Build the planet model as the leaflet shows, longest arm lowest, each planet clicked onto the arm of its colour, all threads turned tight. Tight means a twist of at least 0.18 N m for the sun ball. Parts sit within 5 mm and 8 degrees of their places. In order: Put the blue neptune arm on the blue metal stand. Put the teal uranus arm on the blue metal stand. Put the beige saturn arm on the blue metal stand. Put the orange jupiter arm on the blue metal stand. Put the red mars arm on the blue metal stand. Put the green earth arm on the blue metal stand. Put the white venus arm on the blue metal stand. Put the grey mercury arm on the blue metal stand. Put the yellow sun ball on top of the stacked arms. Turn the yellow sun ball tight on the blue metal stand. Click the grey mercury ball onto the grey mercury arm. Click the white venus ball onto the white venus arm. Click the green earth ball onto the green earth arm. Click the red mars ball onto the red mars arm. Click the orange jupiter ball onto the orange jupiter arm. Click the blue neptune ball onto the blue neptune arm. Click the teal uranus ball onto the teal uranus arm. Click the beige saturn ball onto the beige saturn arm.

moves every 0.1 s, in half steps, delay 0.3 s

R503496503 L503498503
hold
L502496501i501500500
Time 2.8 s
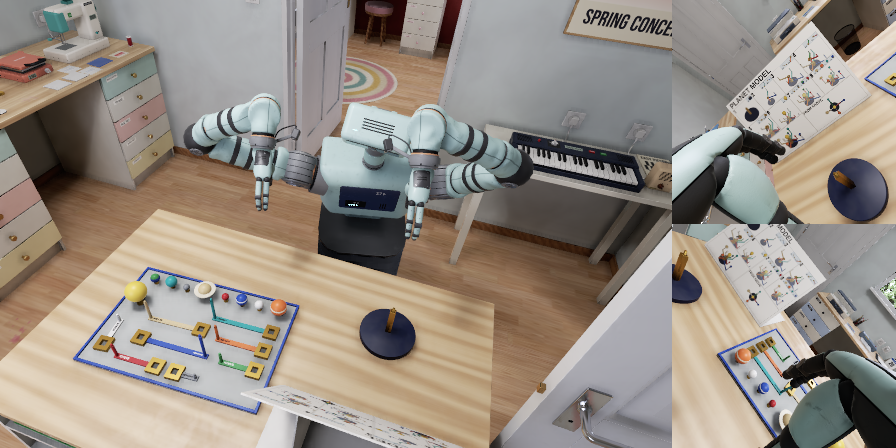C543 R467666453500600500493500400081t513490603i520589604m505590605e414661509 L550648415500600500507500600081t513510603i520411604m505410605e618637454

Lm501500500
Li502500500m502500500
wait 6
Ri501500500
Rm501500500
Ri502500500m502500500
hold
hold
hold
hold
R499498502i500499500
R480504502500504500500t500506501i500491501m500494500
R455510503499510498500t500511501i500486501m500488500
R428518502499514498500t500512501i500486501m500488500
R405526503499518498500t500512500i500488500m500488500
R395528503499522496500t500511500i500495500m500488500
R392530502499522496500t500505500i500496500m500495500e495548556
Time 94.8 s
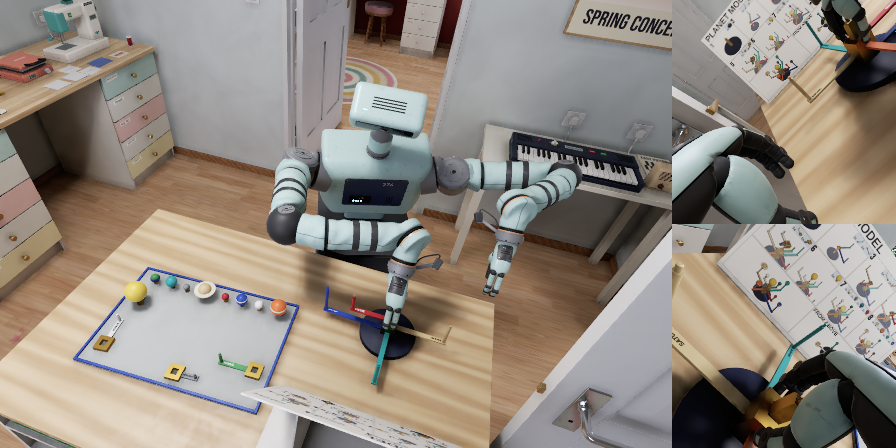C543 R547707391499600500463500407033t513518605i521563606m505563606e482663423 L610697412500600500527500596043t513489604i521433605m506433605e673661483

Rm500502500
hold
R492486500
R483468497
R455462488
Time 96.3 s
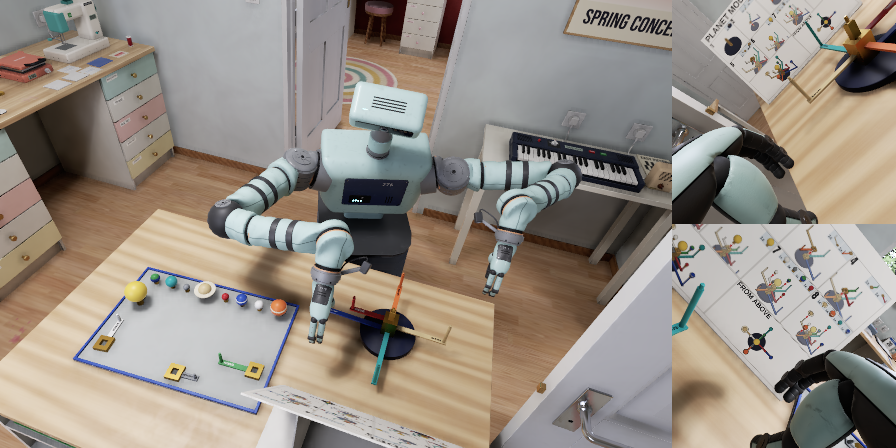C543 R501697376500600501469501405043t513512605i520568606m505568606e446669433 L609697413500600500527500596043t513489604i521433605m506433605e673661483

R390500466500496500500
R418526475
R461564489498498502500
R492578500
R503564504
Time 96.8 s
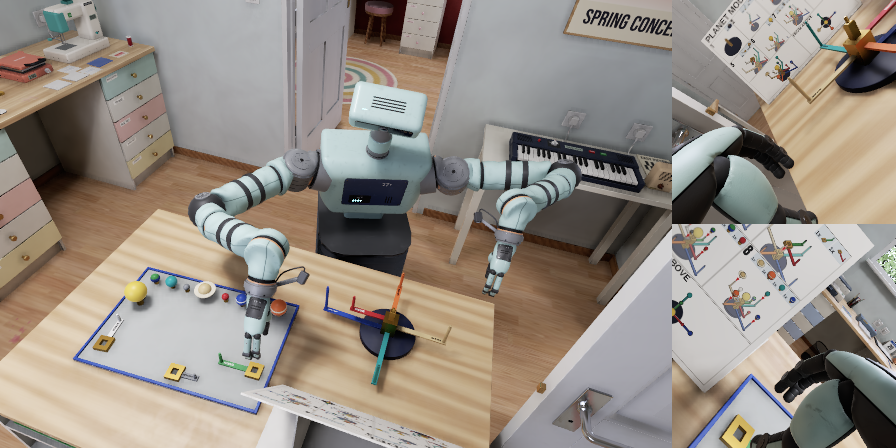C543 R470696365501600501473501404043t513512605i520568606m505568606e431672443 L609697412500600500527500596043t513489604i521433605m506433605e673661483

R503538504
R503514504
hold
R500498502
hold
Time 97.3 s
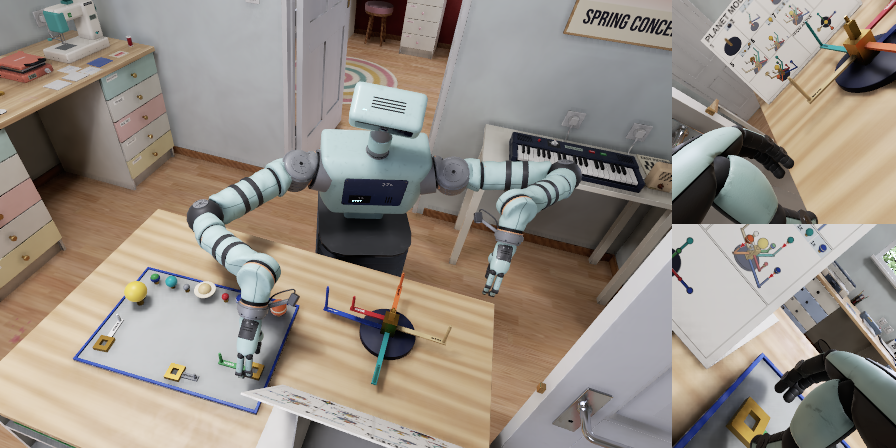C543 R467712364500600500474500403043t513512605i520568606m505568606e428680446 L609697412500600500527500596043t513489604i521433605m506433605e673661483

R500504502
R502516502500502498500
R502524502
R500522502
R500520502
R500518502
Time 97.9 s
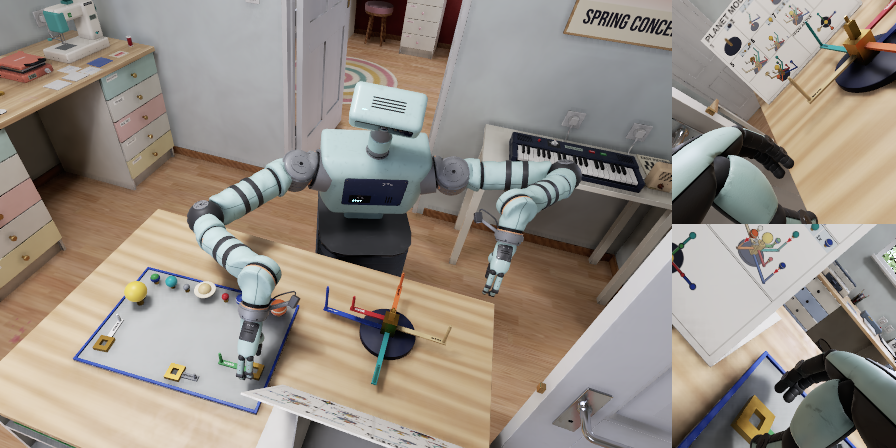C543 R468715364500600500473500404043t513512605i520568606m505568606e429681446 L609697412500600500527500596043t513489604i521433605m506433605e673661483

R498510502
hold
hold
hold
hold
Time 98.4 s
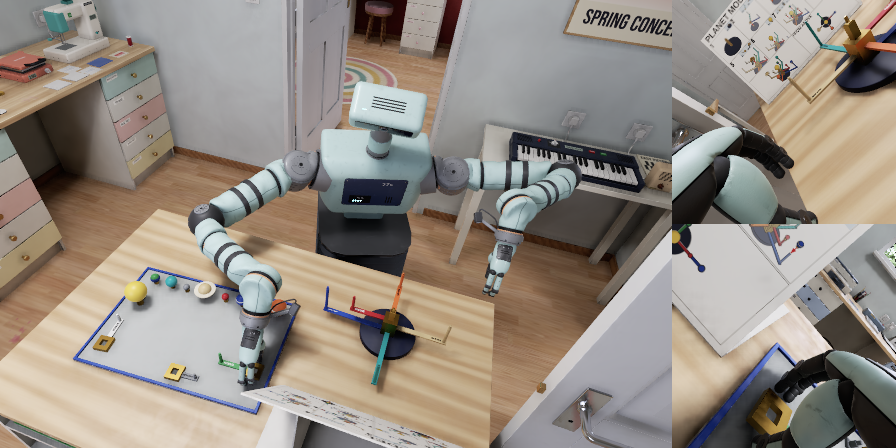C543 R468720364500600500473500404043t513512605i520568606m505568606e429684447 L609697412500600500527500596043t513489604i521433605m506433605e673661483

R500498502
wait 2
Rt500504500i500497500m500497500
Rt500506500i500495500m500494500
Ri500495500
Rt500505500i500494500m500494500
R500496502t500504500i500494500m500494500
Rt500499500i500494500m500497500
Rt500505499i500498499m500498499
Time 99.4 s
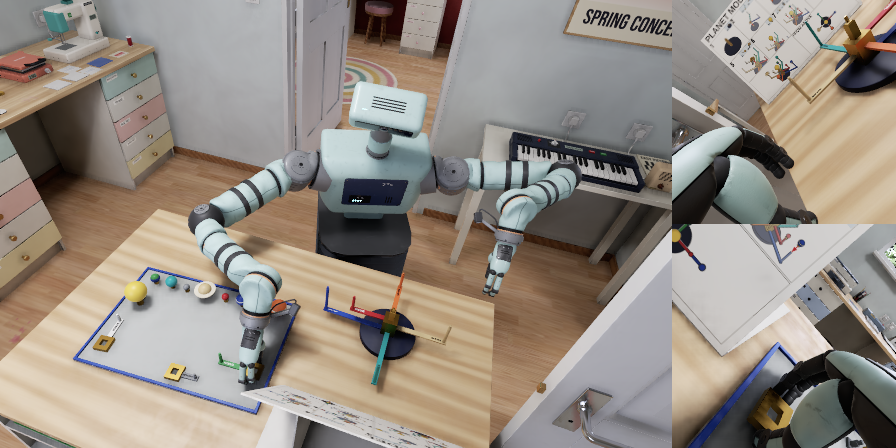C543 R468721364500600500473500404034t513517605i520563606m505563606e429684447 L609697412500600500527500596043t513489604i521433605m506433605e673661483

R500498502t501513497i500496499m500495498
Rt501521495i499493498m500493497
Ri499491498m499492497
Rt501520495i499490498m499490497
hold
hold
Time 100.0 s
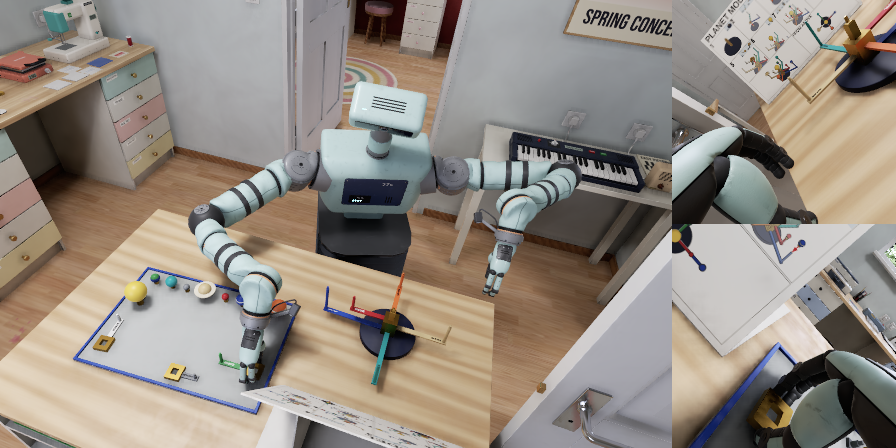C543 R468721364500600500473500404029t513518604i520560606m506560605e429684446 L609697412500600500527500596043t513489604i521433605m506433605e673661483

R500470502
R503440504500498500500
R516420507500490500500
R535414514500480500500
R564426525500466500500
R590444534500452500500
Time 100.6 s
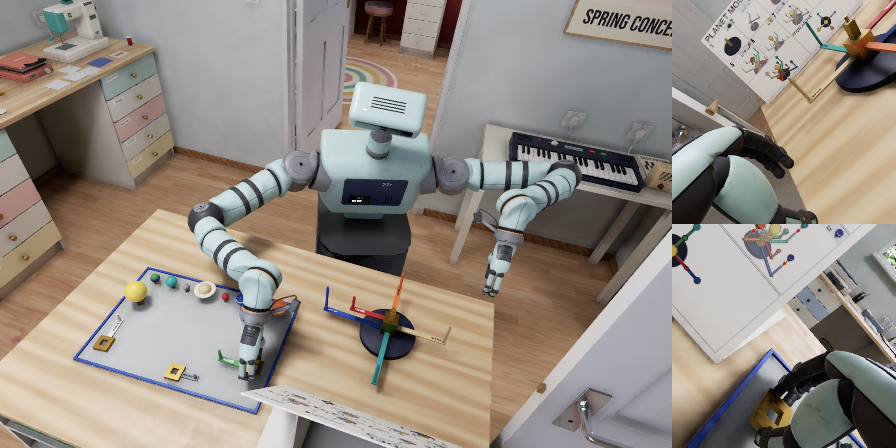C543 R468715364501600500474500403029t513518604i520560606m505560605e429682446 L609697412500600500527500596043t513489604i521433605m506433605e672661483

R605458539500442500500
R614466542500438500500
R616470543500436500500
R618472545502436498500
R618472545502436498500
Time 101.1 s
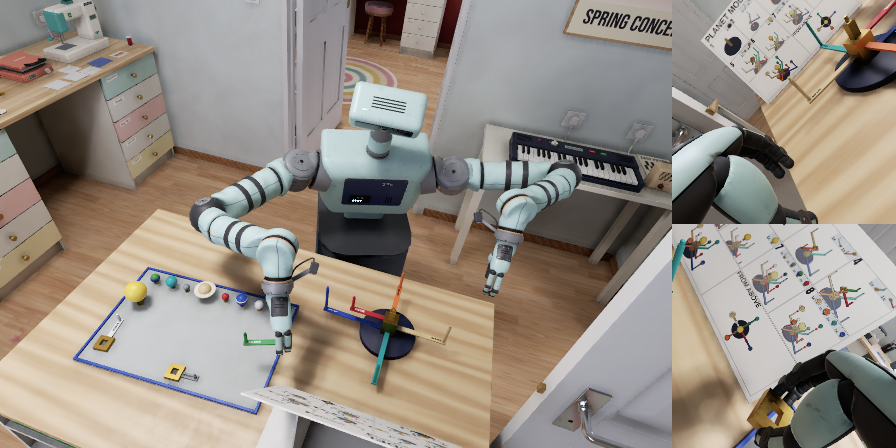C543 R487698371500600500510500401029t513518604i520560606m505560605e432676442 L609697412500600500527500596043t513489604i521433605m506433605e673661483

R616472543500434500500e567512457
R616472543500436498500
R616474541500438498500
R605480539500442498500
R590488534500450498500
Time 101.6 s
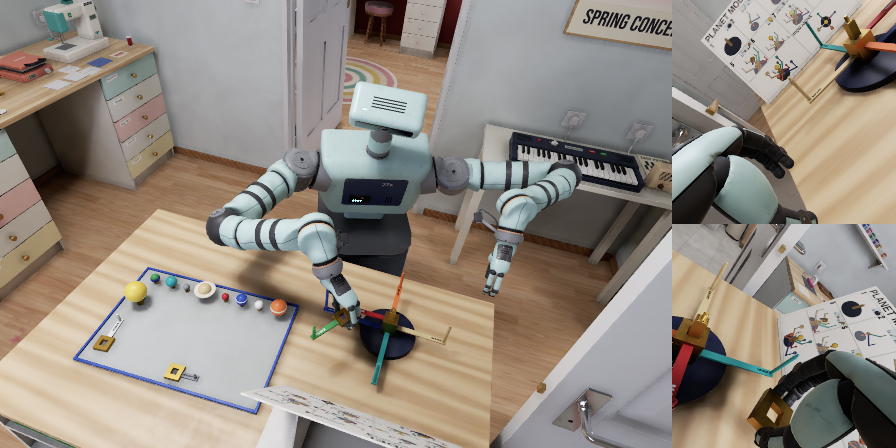C543 R519691382499600500566500424029t513518604i520560606m505560605e446677432 L609697412500600500527500596043t513489604i521433605m506433605e672661483

R557506524500466498500
R527520513500484500500
R507516507500494500500
hold
hold
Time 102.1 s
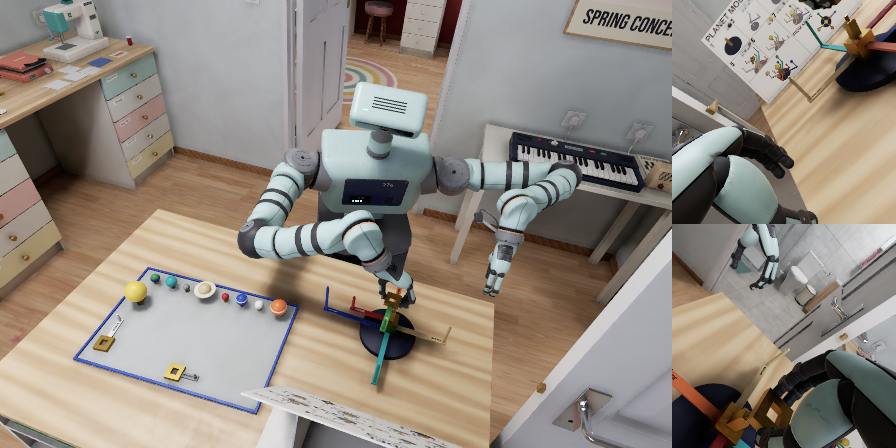C543 R545688391500600500593500464029t513518604i520560606m505560605e464678425 L610697412500600500527500596043t513489604i521433605m506433605e672661483

hold
R498508502502502498500
R496520501t503520494i499490497
R496522501502500500500
R498518502
